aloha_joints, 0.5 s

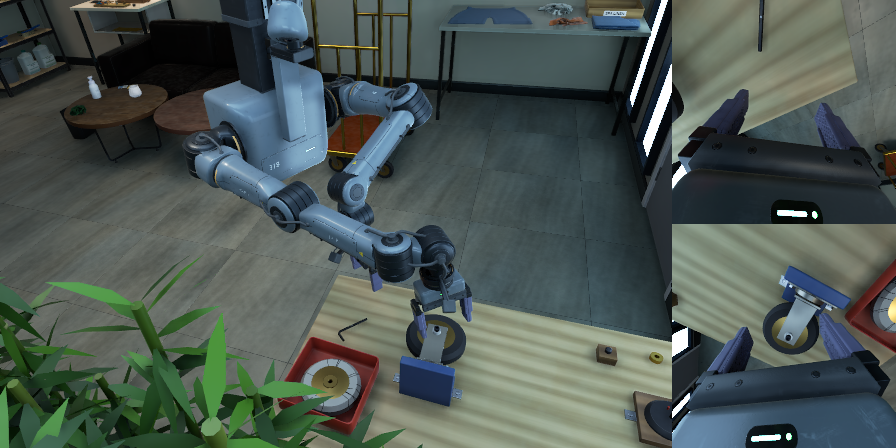R joints 81 -6 0 16 -54 -86 -94, 731 -95 206, 15 9 -98, -43 -89 -14, 94. L joints 106 -5 -115 91 -70 15 -99, 431 -41 112, 3 11 -99, -97 23 0, 94. Torso joints 432. Base. Camera 1129 -689 1014, -62 50 -60, 66 75 -7
[1.857, -0.086, -2.003, 1.586, -1.222, 0.259, -1.726, 1.00, 1.411, -0.107, 0.002, 0.281, -0.940, -1.507, -1.635, 1.00, 0.432, 0.000, 0.000, 0.000]

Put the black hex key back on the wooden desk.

[1.860, -0.085, -2.002, 1.589, -1.227, 0.265, -1.727, 1.00, 1.412, -0.106, 0.002, 0.280, -0.940, -1.507, -1.636, 1.00, 0.432, 0.000, 0.000, 0.000]
